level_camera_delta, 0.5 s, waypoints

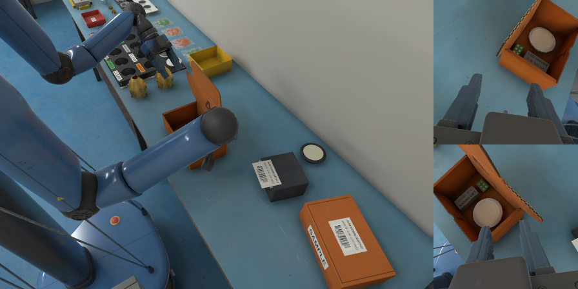R 4 582 529, -1 77 64, 99 7 -7, 36. L -160 618 852, 54 68 -50, -60 -10 -79, 60. Base. Camera 1578, 0 77 64, 100 0 0

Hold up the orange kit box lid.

R522471547516443495500 L591494512495544480500 B500500500
